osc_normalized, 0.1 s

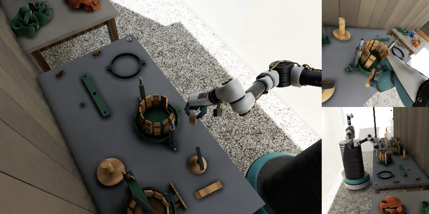R 479 -526 174, 14 10 -99, 57 -82 0, 12, tips 15 29 124, 16 67 125, 6 45 63, -10 42 56, -22 42 51. Base. Camera 842 -193 1104, -25 -41 -87, -85 53 -1

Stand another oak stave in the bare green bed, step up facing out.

[0.015, -0.086, 0.008, 0.015, -0.039, -0.107, 1.00, 0.000, 0.000, 0.000, 0.000, 0.000, 0.000, 0.000, 0.000, 0.000, 0.000, 0.000, 0.000, 0.000, 0.000, 0.000, 0.000, 0.000, 0.000]
